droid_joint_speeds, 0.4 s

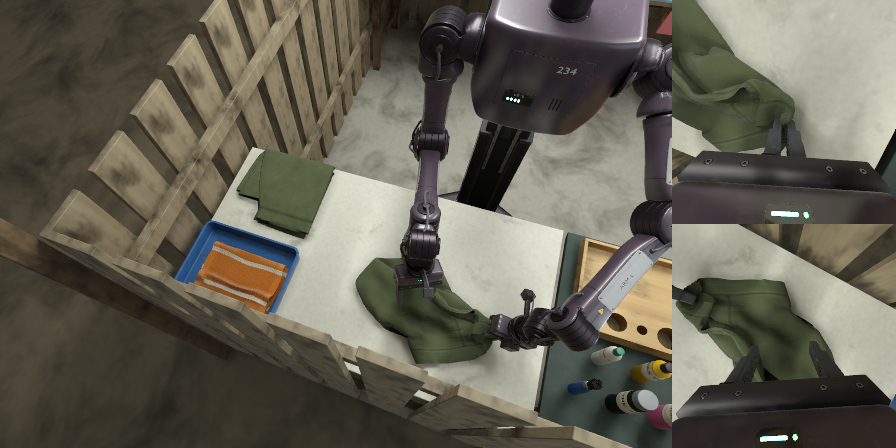R joints 11 -3 -10 96 0 -90 -20, 552 -129 153, 28 7 -96, 49 -87 8, 71. L joints 56 20 -70 51 -67 -11 -71, 558 91 57, 0 -31 -95, 0 95 -31, 6. Torso joints 854. Base. Camera 885 -120 1211, -39 -24 -89, -35 93 -9

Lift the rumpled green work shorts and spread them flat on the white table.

[0.33, -0.14, 0.04, -0.66, 0.12, 0.42, 0.16, 0.36, 0.00, 0.00, 0.00, 0.00, 0.00, 0.00, 0.00, 0.94, 0.000, 0.000, 0.000, 0.000]
